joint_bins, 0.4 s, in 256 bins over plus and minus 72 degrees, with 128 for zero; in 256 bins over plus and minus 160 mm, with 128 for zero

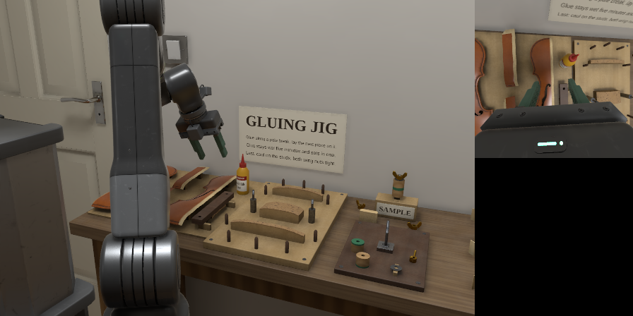R joints -35 27 89 -25 51 38, 563 194 133, 40 -13 -91, 16 -97 20, 58. Torso joints 333. Base. Camera -416 -460 507, 82 48 -31, 50 -86 -1

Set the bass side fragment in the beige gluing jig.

128 127 127 128 129 127 133 107 128 128 128
